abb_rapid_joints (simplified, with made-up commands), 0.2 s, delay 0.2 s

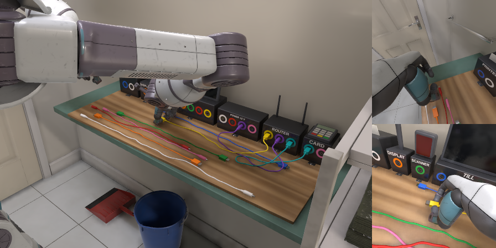R joints 88 29 -118 97 -155 43 -66, 676 31 8, -1 32 -95, 100 1 0, 2, tips 25 41 131, 28 73 133, 8 54 86. L joints 109 50 -129 122 -123 96 -2, 557 330 150, 28 4 -96, 9 -100 -2, 11, tips 24 -36 133, 26 -81 135, 8 -54 93. Torso joints 557. Base. Camera -223 -839 730, 66 55 -51, 64 -77 0
T_ROB_R: MoveAbsJ [88.0,28.7,-117.7,97.2,-155.3,42.9,-66.2], v10, fine, tool0;
T_ROB_R: g_MoveTo 2.3;
T_ROB_R: Set_thumb [24.8,40.7,130.6];
T_ROB_R: Set_index [27.8,72.9,132.8];
T_ROB_R: Set_middle [8.5,53.9,86.4];
T_ROB_L: MoveAbsJ [108.5,49.6,-128.5,121.7,-122.6,96.2,-1.8], v10, fine, tool0;
T_ROB_L: g_MoveTo 11.3;
T_ROB_L: Set_thumb [24.1,-35.9,133.3];
T_ROB_L: Set_index [26.4,-80.6,135.2];
T_ROB_L: Set_middle [8.4,-54.5,92.7];
Set_torso [557.4];
Set_base [0.0,0.0,0.0];

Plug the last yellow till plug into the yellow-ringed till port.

T_ROB_R: MoveAbsJ [87.7,28.5,-117.7,96.7,-155.8,42.8,-66.0], v20, fine, tool0;
T_ROB_R: g_MoveTo 0.0;
T_ROB_R: Set_thumb [27.0,60.2,122.8];
T_ROB_R: Set_index [30.7,56.2,124.1];
T_ROB_R: Set_middle [8.5,53.9,80.0];
T_ROB_L: MoveAbsJ [108.6,49.6,-128.4,121.5,-122.5,96.2,-1.9], v10, fine, tool0;
T_ROB_L: g_MoveTo 11.0;
T_ROB_L: Set_thumb [24.3,-36.4,132.5];
T_ROB_L: Set_index [26.4,-80.7,135.3];
T_ROB_L: Set_middle [8.4,-54.5,92.8];
Set_base [0.1,0.0,0.0];
